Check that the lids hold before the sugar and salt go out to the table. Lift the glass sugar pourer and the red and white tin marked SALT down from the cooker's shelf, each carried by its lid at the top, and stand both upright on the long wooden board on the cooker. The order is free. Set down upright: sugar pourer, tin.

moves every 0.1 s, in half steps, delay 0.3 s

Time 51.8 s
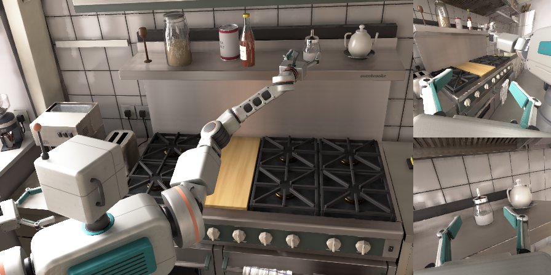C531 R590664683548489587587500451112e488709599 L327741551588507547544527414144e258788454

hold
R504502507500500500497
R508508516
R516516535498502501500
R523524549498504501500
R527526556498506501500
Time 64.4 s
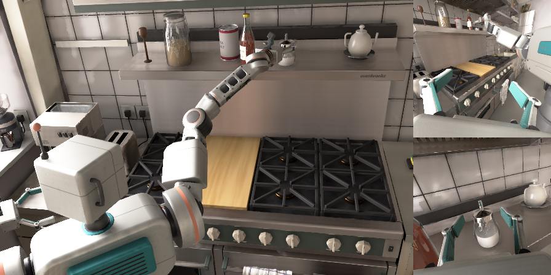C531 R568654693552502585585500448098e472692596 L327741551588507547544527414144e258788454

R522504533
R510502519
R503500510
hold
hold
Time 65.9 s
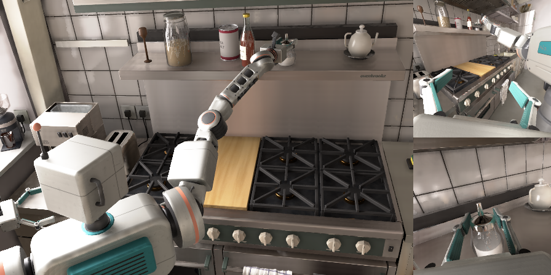C531 R574655701552500585585500448061e486694593 L327741551588507547544527414144e258788454

R495474491
R494472492
R494478494
hold
hold
hold
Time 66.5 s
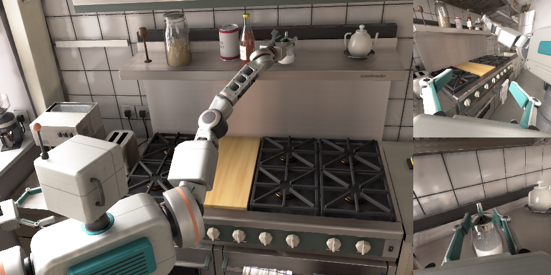C531 R573652700552500585585500448061e487692592 L327741551588507547544527414144e258788454

hold
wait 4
R492498489
R484498474500498500500
R468496452500494500500
R453498428500490500500
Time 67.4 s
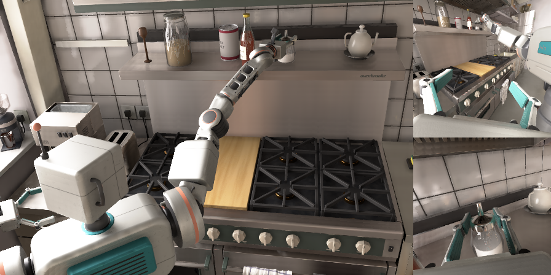C531 R573651700552500585585500448061e488692591 L327741551588507547544527414144e258788454

R439498406500488500500
R431500392500486500500
R431500392500486500500e398476491
R436500400500486500500e416474483
R437512420500486500500
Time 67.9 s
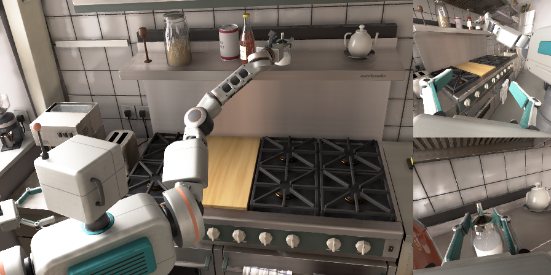C531 R567650690548500588588500452061e471690595 L327741551588507547544527414144e258788454

R435528442498486501500
R426554467498486501500
R416576486498486501500
R407592499500484500500e421542508
R405600509500482500500e422548507
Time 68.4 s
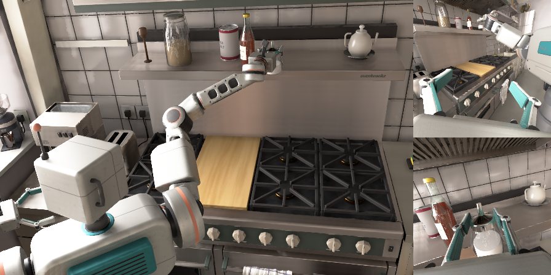C531 R553652671539499592592500461061e452687593 L327741551588507547544527414144e258788454

R406606516498482501500e427552507
R408608519498482501500e434556508
R407608522498482501500e438560506
R410608523498482501500e441564504
R413610523498482501500e446568504
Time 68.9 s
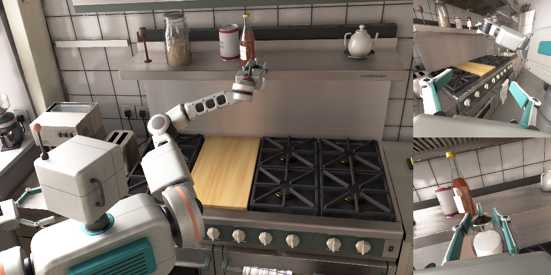C531 R535670670529499596596500471061e436695594 L327741551588507547544527414144e258788454

R417614523500482500500e453574505
R424618524500482500500e459572504
R432622525500484500500e466578504
R442626524500484500500e479580507
R453630523498484501500e487586509
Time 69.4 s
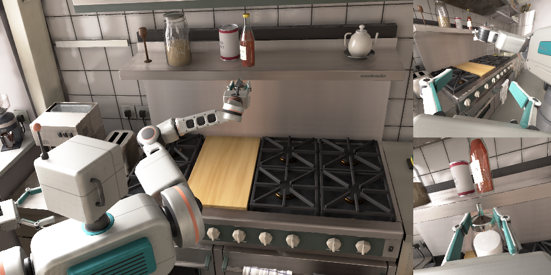C531 R516693674517499599599500483061e424709595 L327741551588507547544527414144e258788454

R466634520498482501500e505584513
R477636521499482498500e516588517 Le498496496
R490638519499482498500e529592516
R497638520500484500500e536592517
R501640515500484500500e536592513
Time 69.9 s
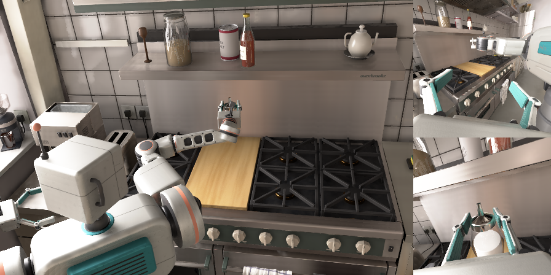C531 R505719679505500600600500495061e419726597 L327741551588507547544527414144e258788454

R503640514500486500500e540576511
R503638510e535536511
R502638508e532516510
R500628504498498501500e527512508
R497616504e527508508
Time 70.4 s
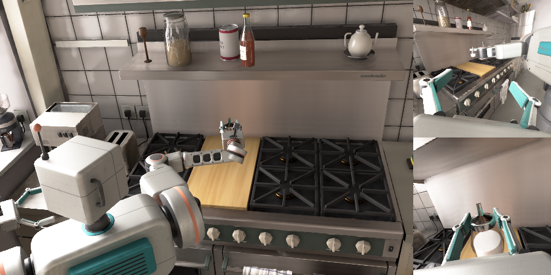C531 R503748683493499600600500507061e425745600 L327741551588507547544527414144e257788454

R498590501e522508507
R500564500
R500534500
R500516500
hold
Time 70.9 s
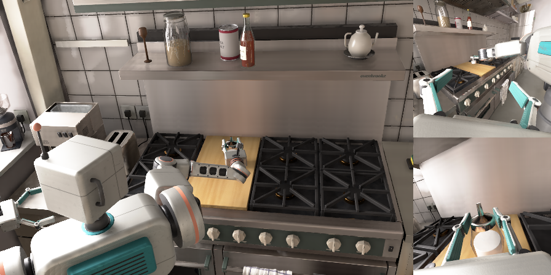C531 R504774685491499600600500509061e431748602 L327742551588507547544527414144e257788454

hold
hold
hold
R499502498
R499508498
R500512500
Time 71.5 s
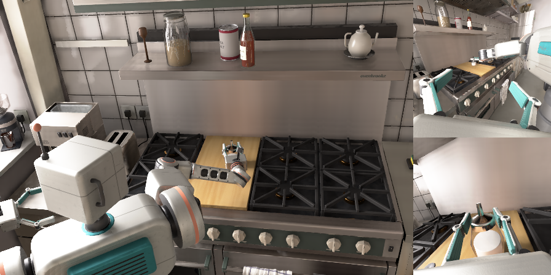C531 R504779685491500600600500509061e432749602 L327741551588507547544527414144e257788454

R500514500
R500514500
R500514500
R500514500
R500498500
